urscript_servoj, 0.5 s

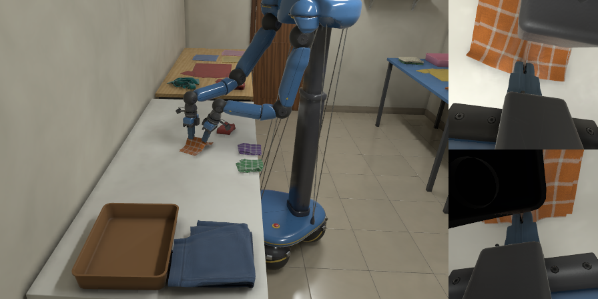R joints -24 34 51 0 -86 -119, 579 8 60, 0 0 -100, 60 80 0, 3. L joints -16 4 94 8 -76 -21, 513 59 64, 30 -23 -93, -60 -80 0, 2. Torso joints 762. Base. Camera 825 1898 950, -20 -87 -45, -98 21 2
servoj([-0.4209, 0.5959, 0.8938, -0.0002, -1.4947, -2.0776]) # right
rq_move(247) # right
servoj([-0.2818, 0.0635, 1.6362, 0.1381, -1.3350, -0.3703]) # left
rq_move(249) # left
set_torso([0.762])
set_base([0.000, 0.000, 0.0000])

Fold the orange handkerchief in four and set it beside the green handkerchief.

servoj([-0.4205, 0.5609, 1.0200, -0.0033, -1.5699, -2.0409]) # right
rq_move(250) # right
servoj([-0.2754, 0.0666, 1.6985, 0.1444, -1.3988, -0.4032]) # left
rq_move(255) # left
set_base([0.000, 0.000, -0.0001])
